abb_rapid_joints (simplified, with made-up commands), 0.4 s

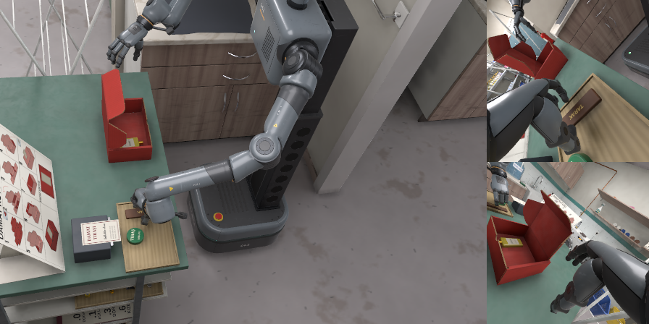R joints 28 74 -57 119 23 -22 48, 562 -165 175, 26 17 -95, 78 54 31, 84, tips 17 -3 124, 28 96 125, 6 97 125, -17 97 121. L joints 39 59 -49 57 121 -64 -112, 583 391 32, 26 -4 -96, 2 100 -3, 30, tips 17 -14 108, 27 -78 109, 6 -44 75, -13 -40 67. Torso joints 799. Base. Camera 783 1263 1580, -31 -52 -79, -95 25 20
T_ROB_R: MoveAbsJ [28.3,74.5,-57.4,119.3,22.9,-22.2,48.5], v10, fine, tool0;
T_ROB_R: g_MoveTo 83.8;
T_ROB_R: Set_thumb [16.8,-3.5,123.9];
T_ROB_R: Set_index [28.1,96.5,124.7];
T_ROB_R: Set_middle [5.6,97.2,124.7];
T_ROB_R: Set_ring [-17.1,96.8,120.8];
T_ROB_L: MoveAbsJ [38.7,58.7,-49.2,57.5,120.6,-63.5,-112.1], v10, fine, tool0;
T_ROB_L: g_MoveTo 29.7;
T_ROB_L: Set_thumb [17.3,-14.5,108.3];
T_ROB_L: Set_index [26.8,-77.9,108.8];
T_ROB_L: Set_middle [5.6,-43.6,75.2];
T_ROB_L: Set_ring [-13.1,-40.1,66.7];
Set_torso [799.3];
Set_base [0.0,0.0,0.0];

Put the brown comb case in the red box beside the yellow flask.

T_ROB_R: g_MoveTo 83.7;
T_ROB_R: Set_thumb [16.9,-3.4,123.9];
T_ROB_R: Set_index [27.8,95.9,124.7];
T_ROB_R: Set_middle [5.6,97.4,124.7];
T_ROB_R: Set_ring [-16.9,97.0,120.8];
T_ROB_L: MoveAbsJ [38.5,57.0,-49.0,55.1,120.1,-63.5,-113.6], v40, fine, tool0;
T_ROB_L: g_MoveTo 29.8;
T_ROB_L: Set_thumb [17.4,-14.3,108.3];
T_ROB_L: Set_index [26.7,-78.3,109.5];
T_ROB_L: Set_middle [5.6,-43.6,75.3];
T_ROB_L: Set_ring [-13.1,-40.1,67.1];
